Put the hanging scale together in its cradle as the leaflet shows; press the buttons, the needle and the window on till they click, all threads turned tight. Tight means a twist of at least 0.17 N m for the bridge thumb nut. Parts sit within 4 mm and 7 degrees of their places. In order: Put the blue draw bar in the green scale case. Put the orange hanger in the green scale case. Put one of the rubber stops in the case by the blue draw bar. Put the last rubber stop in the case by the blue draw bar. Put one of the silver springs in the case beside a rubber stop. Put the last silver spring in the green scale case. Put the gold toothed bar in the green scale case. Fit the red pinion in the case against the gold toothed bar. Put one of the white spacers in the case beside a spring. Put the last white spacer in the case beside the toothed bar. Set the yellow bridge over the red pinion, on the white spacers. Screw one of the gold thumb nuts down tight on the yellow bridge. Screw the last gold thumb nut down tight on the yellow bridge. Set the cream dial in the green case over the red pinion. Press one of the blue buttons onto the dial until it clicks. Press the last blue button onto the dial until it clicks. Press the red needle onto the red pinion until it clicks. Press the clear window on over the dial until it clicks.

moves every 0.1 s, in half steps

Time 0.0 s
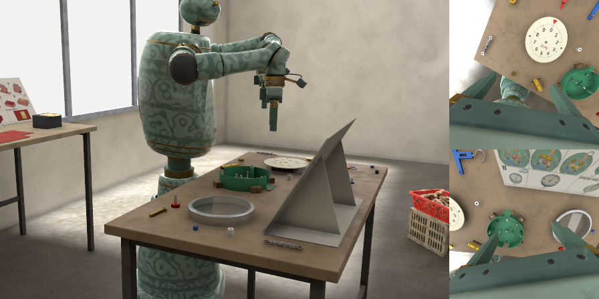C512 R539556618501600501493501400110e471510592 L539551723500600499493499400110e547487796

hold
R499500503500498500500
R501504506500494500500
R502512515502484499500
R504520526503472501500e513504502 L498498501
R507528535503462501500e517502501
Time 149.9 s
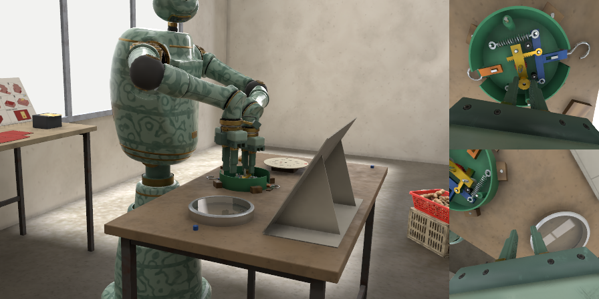C512 R506588601500600500558500418027e449512559 L521602653500600499444501583022e530537725

L500504500499622498500
L500504500499622498500
L500504500499622498500
L500504500499622498500
L499504498500622500500
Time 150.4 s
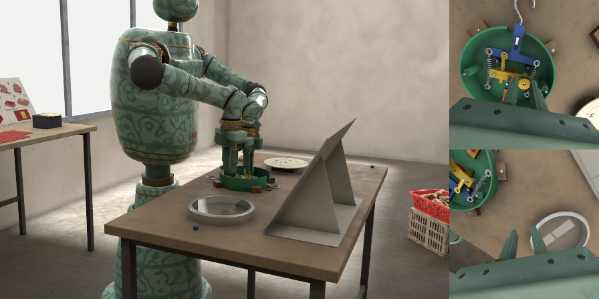C512 R506588601500600500558500418027e449512559 L521602652500600499549501587022e529539725

L499504498500622500500
L499504498497622499500
L499504498497622499500
L499504498500622500500
L499504498500622500500
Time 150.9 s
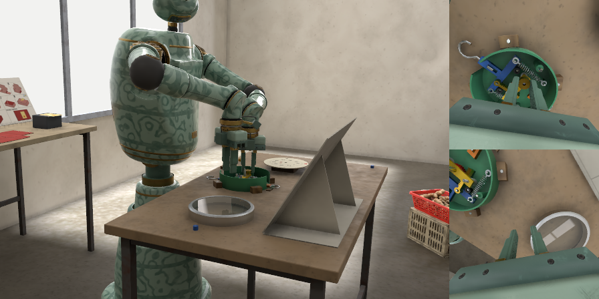C512 R506588601500600500558500418027e449512559 L521602652500600499600500506022e528541725

L499504498498612501500
L499504498498574501500
hold
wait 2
L500500500500500500500
hold
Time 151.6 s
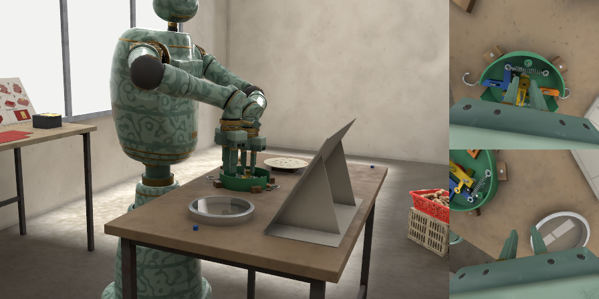C512 R506588601500600500558500418027e449512559 L521602652500600499589500454022e528542725

hold
hold
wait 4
L500500500500500500510
L500500500500500500505
hold
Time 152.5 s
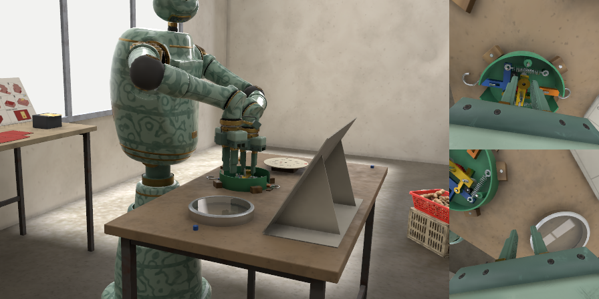C512 R506588601500600500558500418027e449512559 L521602652499600499589500454027e528542725

L498498501
L498498501500490500500
L500502500500446500500
L500504500500404500500
L500502500500384500500
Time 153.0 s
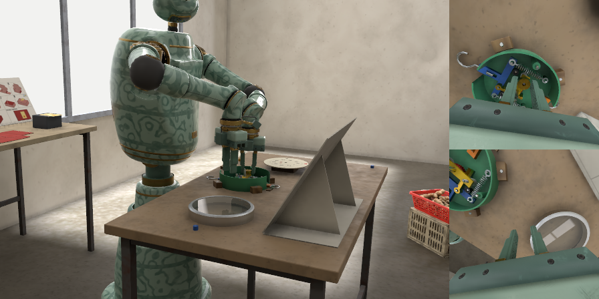C512 R506588601500600500558500418027e449512559 L521602652499600499600500500027e528541725

L498500501500380500500
L499500503500380500500
L501498502500378500500
L500498500500378500500
L498500501501378502500
